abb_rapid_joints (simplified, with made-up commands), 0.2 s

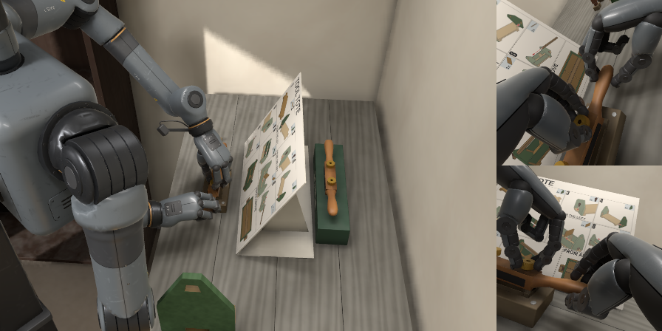R joints -11 12 -61 81 -82 -82 140, 388 -54 65, 69 -7 -72, 51 -66 55, 21, tips 17 28 124, 25 63 125, 6 66 125, -13 41 65. L joints 74 39 -118 83 -26 19 88, 457 -6 78, 0 1 -100, 5 100 1, 13, tips 17 -31 123, 25 -60 124, 6 -61 123, -13 -42 57. Torso joints 801. Base. Camera -188 -747 1063, 53 50 -69, 69 -72 0
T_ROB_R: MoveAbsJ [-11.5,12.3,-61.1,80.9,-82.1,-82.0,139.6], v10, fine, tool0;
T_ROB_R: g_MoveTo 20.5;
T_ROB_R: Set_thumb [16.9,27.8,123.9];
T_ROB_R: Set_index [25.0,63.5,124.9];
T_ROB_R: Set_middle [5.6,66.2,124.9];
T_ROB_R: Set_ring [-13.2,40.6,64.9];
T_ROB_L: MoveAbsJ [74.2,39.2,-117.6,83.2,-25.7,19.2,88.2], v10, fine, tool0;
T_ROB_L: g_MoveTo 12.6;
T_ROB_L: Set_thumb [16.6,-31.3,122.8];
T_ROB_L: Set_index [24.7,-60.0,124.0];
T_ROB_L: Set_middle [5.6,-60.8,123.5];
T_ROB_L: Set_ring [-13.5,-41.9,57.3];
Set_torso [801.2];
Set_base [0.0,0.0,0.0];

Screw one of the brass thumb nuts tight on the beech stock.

T_ROB_R: MoveAbsJ [-11.5,12.3,-61.0,80.9,-82.1,-81.9,139.7], v10, fine, tool0;
T_ROB_R: g_MoveTo 18.6;
T_ROB_R: Set_thumb [17.2,29.6,123.4];
T_ROB_R: Set_index [24.9,63.3,124.9];
T_ROB_R: Set_middle [5.6,64.5,124.4];
T_ROB_R: Set_ring [-13.2,40.6,64.3];
T_ROB_L: MoveAbsJ [73.4,31.1,-114.7,67.6,-29.0,45.2,69.4], v400, fine, tool0;
T_ROB_L: g_MoveTo 0.0;
T_ROB_L: Set_thumb [18.6,-47.3,117.8];
T_ROB_L: Set_index [23.7,-52.0,121.0];
T_ROB_L: Set_middle [5.6,-54.8,120.3];
T_ROB_L: Set_ring [-13.4,-42.6,56.6];
